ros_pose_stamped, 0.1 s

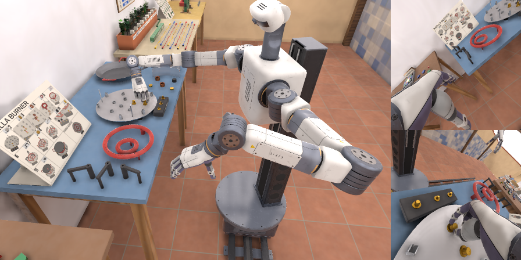R 608 -328 51, 0 0 -100, -27 96 0, 0, tips 4 39 124, 26 55 124, 7 45 69, -10 42 62, -21 41 56. L 421 410 222, 0 0 -100, -94 34 0, 96, tips 15 12 123, 21 -106 124, 4 -106 125, -13 -107 122, -28 -104 102. Base. Camera 489 931 819, -11 -77 -63, -99 14 -1
right_pose: {position: {x: 0.6076, y: -0.3278, z: 0.0505}, orientation: {x: -0.138, y: 0.990, z: 0.000, w: 0.002}}
right_gripper: {position: 0.0000}
right_thumb: {thumb_x: 0.0040, thumb_y: 0.0388, thumb_z: 0.1241}
right_index: {index_x: 0.0260, index_y: 0.0554, index_z: 0.1241}
right_middle: {middle_x: 0.0065, middle_y: 0.0452, middle_z: 0.0692}
right_ring: {ring_x: -0.0102, ring_y: 0.0421, ring_z: 0.0619}
right_little: {little_x: -0.0214, little_y: 0.0408, little_z: 0.0562}
left_pose: {position: {x: 0.4206, y: 0.4097, z: 0.2225}, orientation: {x: -0.574, y: 0.819, z: -0.001, w: 0.000}}
left_gripper: {position: 0.0960}
left_thumb: {thumb_x: 0.0151, thumb_y: 0.0120, thumb_z: 0.1231}
left_index: {index_x: 0.0211, index_y: -0.1057, index_z: 0.1242}
left_middle: {middle_x: 0.0040, middle_y: -0.1062, middle_z: 0.1253}
left_ring: {ring_x: -0.0125, ring_y: -0.1069, ring_z: 0.1215}
left_little: {little_x: -0.0281, little_y: -0.1044, little_z: 0.1022}
base: {forward: 0.0000, left: 0.0000, turn_left: 0.000}

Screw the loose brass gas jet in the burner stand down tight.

right_pose: {position: {x: 0.6071, y: -0.3274, z: 0.0509}, orientation: {x: -0.138, y: 0.990, z: 0.000, w: 0.001}}
right_thumb: {thumb_x: 0.0140, thumb_y: 0.0458, thumb_z: 0.1231}
right_index: {index_x: 0.0220, index_y: 0.0494, index_z: 0.1221}
right_middle: {middle_x: 0.0065, middle_y: 0.0451, middle_z: 0.0692}
right_little: {little_x: -0.0210, little_y: 0.0409, little_z: 0.0563}
left_pose: {position: {x: 0.4202, y: 0.4097, z: 0.2225}, orientation: {x: -0.574, y: 0.819, z: -0.001, w: 0.000}}
base: {forward: -0.0001, left: 0.0000, turn_left: 0.000}
